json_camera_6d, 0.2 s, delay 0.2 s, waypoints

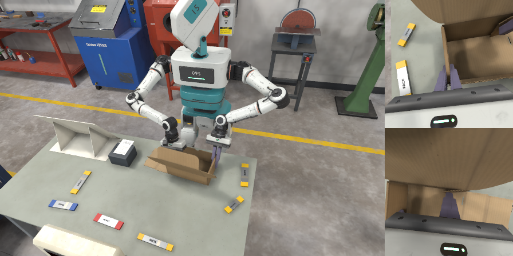R -83 213 1292, 11 90 41, -90 -9 43, 0. L 122 206 1307, -14 97 22, -92 -21 33, 9. Base. Camera 1869, -7 -74 -67
{"right": {"position": [-0.083, 0.213, 1.292], "rotation": [-0.429, 0.419, -0.800, -0.896, -0.088, 0.435], "gripper": 0.000}, "left": {"position": [0.122, 0.206, 1.307], "rotation": [-0.363, 0.160, -0.918, -0.922, -0.207, 0.328], "gripper": 0.009}, "base": [0.000, 0.000, 0.000]}

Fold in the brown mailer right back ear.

{"right": {"position": [-0.107, 0.152, 1.298], "rotation": [-0.430, 0.418, -0.800, -0.896, -0.087, 0.436], "gripper": 0.002}, "left": {"position": [0.125, 0.212, 1.316], "rotation": [-0.370, 0.165, -0.914, -0.919, -0.209, 0.334], "gripper": 0.000}, "base": [0.000, 0.000, -0.001]}
